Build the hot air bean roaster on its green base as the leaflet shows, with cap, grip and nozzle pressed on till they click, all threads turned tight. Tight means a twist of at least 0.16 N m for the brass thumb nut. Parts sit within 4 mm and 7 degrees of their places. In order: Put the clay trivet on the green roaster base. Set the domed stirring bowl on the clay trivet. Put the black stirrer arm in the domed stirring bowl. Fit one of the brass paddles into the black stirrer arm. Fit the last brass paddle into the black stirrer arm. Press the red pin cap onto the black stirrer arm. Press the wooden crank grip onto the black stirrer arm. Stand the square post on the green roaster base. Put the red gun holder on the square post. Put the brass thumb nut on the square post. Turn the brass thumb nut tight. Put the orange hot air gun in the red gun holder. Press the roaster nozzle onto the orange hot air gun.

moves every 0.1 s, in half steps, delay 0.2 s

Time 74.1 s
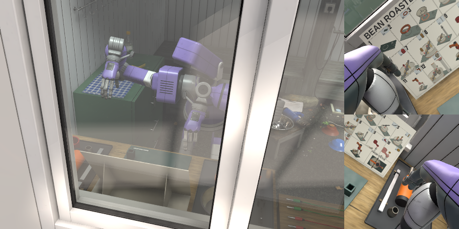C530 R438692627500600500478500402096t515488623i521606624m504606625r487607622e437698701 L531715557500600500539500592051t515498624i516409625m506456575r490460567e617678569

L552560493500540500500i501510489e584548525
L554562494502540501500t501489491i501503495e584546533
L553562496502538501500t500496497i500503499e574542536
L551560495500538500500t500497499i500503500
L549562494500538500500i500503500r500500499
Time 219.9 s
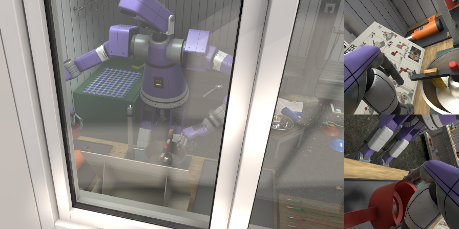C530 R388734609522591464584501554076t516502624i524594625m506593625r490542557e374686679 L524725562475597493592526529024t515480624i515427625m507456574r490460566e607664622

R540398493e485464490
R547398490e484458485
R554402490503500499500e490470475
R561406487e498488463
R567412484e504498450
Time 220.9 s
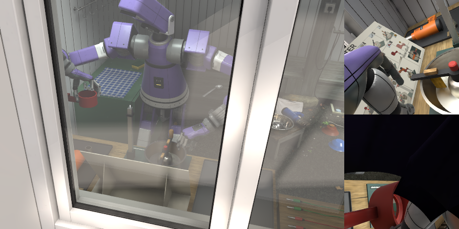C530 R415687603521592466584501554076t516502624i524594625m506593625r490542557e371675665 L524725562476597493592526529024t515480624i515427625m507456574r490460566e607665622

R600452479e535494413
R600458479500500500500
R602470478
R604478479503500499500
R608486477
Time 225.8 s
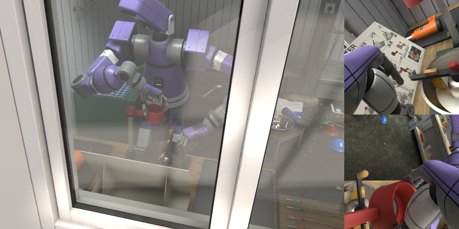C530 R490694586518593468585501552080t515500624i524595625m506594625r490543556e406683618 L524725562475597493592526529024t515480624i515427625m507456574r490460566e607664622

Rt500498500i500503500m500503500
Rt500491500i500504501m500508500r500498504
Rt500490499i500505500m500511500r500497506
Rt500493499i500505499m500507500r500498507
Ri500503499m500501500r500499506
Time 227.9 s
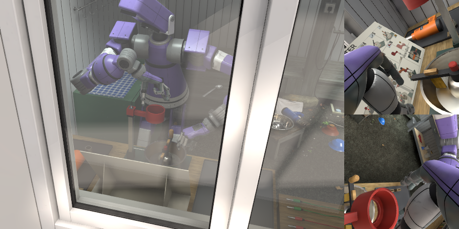C530 R490681587518593468585501552096t515489623i524603625m506605626r490540566e408675614 L524725562475597493592526529024t515480624i515427625m507456574r490460566e607664622

R450484496504522498500t500514501i500491500m500489500
R429484495505530496500t500511500i500494499m500488500
R414490492506536494500t500512500i500493499m500488500
R410500492506538494500t500513500i500490500m500488500
R410512492508538495500t500510500i500490500m500488500
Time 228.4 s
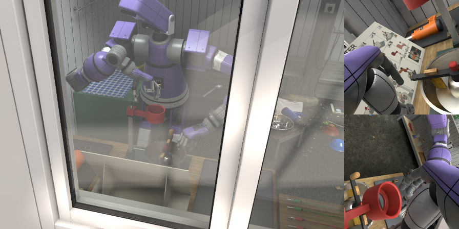C530 R475677585514593467595497532066t515508625i523590626m506588626r490540566e397675622 L524725562475597493592526529024t515480624i515427625m507456574r490460566e607664622

R410518492507538497500t500503500i500489500m500495500
R411522490505538496500t500502500i500496500m500495500
R411526490506538494500i500495500
R413530491508538495500t500507499i500497499m500495499r500500499
R413532491507538497500t500501500i500498500m500499500r500499500
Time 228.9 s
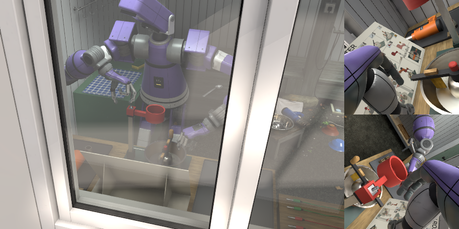C530 R451682583508595469600491497045t515517625i523578626m506576626r490540566e381678640 L524725562475597493592526529024t515480624i515427625m507456574r490460566e607664622

R414532492505536496500r500500501e464492574
R414536492505538496500r500500501
R414538492507540497500
R416540491508538495500
R416540491506538494500
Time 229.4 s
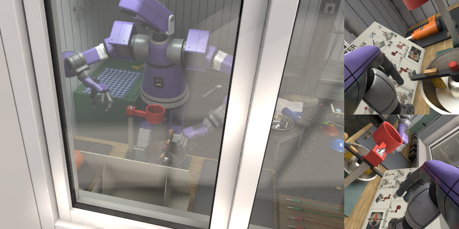C530 R430690581502596473593488466042t515519625i523576626m506575626r490540566e374677656 L524725562475597493592526529024t515480624i515427625m507456574r490460566e607664622

R417542492505538496500
R417544492505540496500
R417546492507538497500
R417546492507538497500
R420548491506538494500
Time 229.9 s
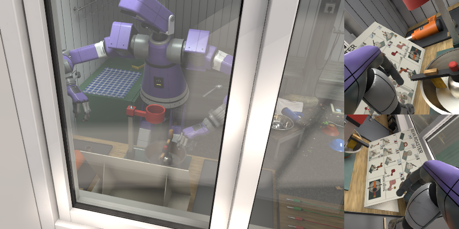C530 R407701579498598479575487435042t515518625i523576626m506575626r490540566e370674671 L524725562475597493592526529024t515480624i515427625m507456574r490460566e607664622

R423548491505538496500
R422550492507538497500
R423552493507538497500
R424554492505538496500
R426556493505538496500
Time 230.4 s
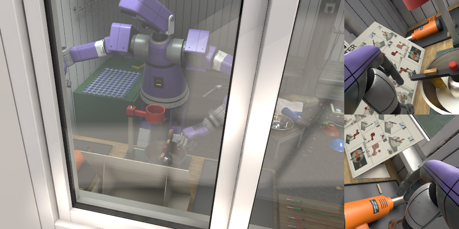C530 R384716577496599487543490410042t515518625i523576626m506575626r490540566e369673678 L524725562475597493592526529024t515480624i515427625m507456574r490460566e607664622

R428558494505538496500
R429560492505538496500e506518487
R432562492507538497500e507520481
R434564491507538497500
R436566492505538496500
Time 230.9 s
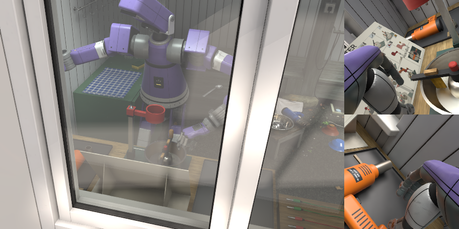C530 R364732575497600494509494401042t515518625i523576626m506575626r490540566e370678675 L524725562475597492592526529024t515480624i515427625m507456574r490460566e607664622

R442566494505536496500
R449568494507534497500
R466552494504526498500
R479534496503518499500
R491516499
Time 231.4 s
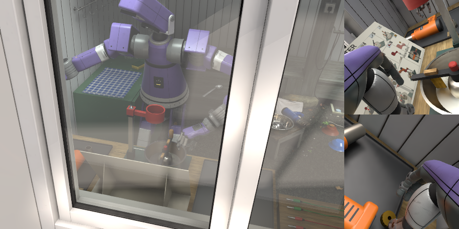C530 R350748574500600499480499402042t515518625i523576626m506575626r490540566e374685669 L524725562475597493592526529024t515480624i515427625m507456574r490460566e607664622

R498506499
hold
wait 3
R501498498
hold
hold
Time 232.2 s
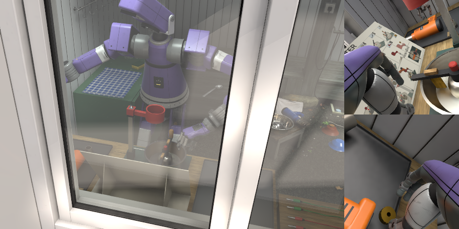C530 R349751574500600500475500403042t515518625i523576626m506575626r490540566e375687667 L524725562475597493592526529024t515480624i515427625m507456574r490460566e607664622

hold
R500508500
R500518500
R501530503
R501538503
R499540502
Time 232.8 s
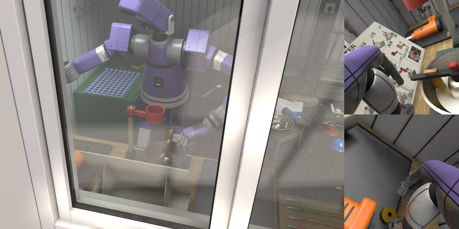C530 R349753574500600500475500403042t515518625i523576626m506575626r490540566e376689666 L524725562475597493592526529024t515480624i515427625m507456574r490460566e607664622

R500534500
R500522500
R500514500
hold
hold
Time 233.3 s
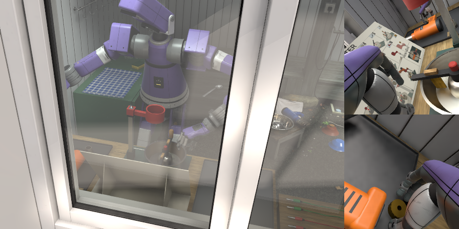C530 R349762574500600500475500403042t515518625i523576626m506575626r490540566e379692664 L524725562475597493592526529024t515480624i515427625m507456574r490460566e607664622

Rt500504500i500496500m500497500
Rt500506500i500494500m500495500
Ri500494500m500495500
Rt500505500i500494500m500494500
Rt500505500i500494500m500494500
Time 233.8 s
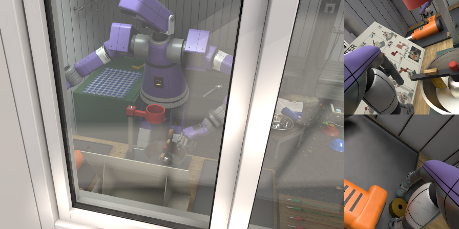C530 R349762574500600500475500403036t515521625i523572626m506573626r490540566e379692664 L524725562475597493592526529024t515480624i515427625m507456574r490460566e607664622

Rt500505500i500494500m500494500
Rt500501500i500498500m500499500
Rt500507498i500496498m500497498r500500499
Rt501514496i499493498m500494497r500500497
Rt501519494i499491497m500492496
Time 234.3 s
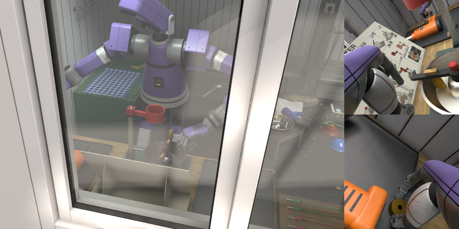C530 R349762574500600500475500403026t515525625i524566626m506566626r490540566e379692664 L524725562475597493592526529024t515480624i515427625m507456574r490460566e607664622

Rm500492497r500500497
R500496500i499491497m500491497r500500497
R500490500r500500497
R500478500t502517495r500500497
R500466500
